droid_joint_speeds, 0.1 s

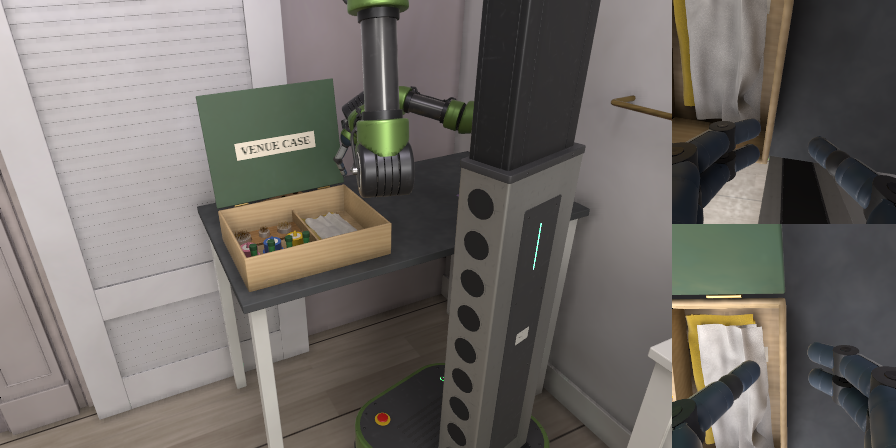R joints -28 -6 107 28 -70 121, 434 7 166, 18 -2 -98, -14 -99 -1, 38, tips 0 -28 146, 12 27 147, -12 27 147. L joints -32 -24 123 35 -82 114, 268 32 166, 2 1 -100, -15 -99 -1, 38, tips 0 28 145, 12 -27 147, -12 -27 147. Torso joints 788. Base. Camera -668 861 715, 72 -51 -46, -60 -80 -4

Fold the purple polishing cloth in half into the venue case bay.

[0.57, -0.01, 0.01, 0.38, -0.67, -0.71, 0.70, 0.000, 0.000, 0.000, 0.000, 0.000, 0.000, 0.000, 0.000, 0.000, -0.67, 0.30, -0.26, -0.40, 0.50, 0.93, 0.70, 0.000, 0.000, 0.000, 0.000, 0.000, 0.000, 0.000, 0.000, 0.000, 0.000, 0.000, 0.000, 0.00]
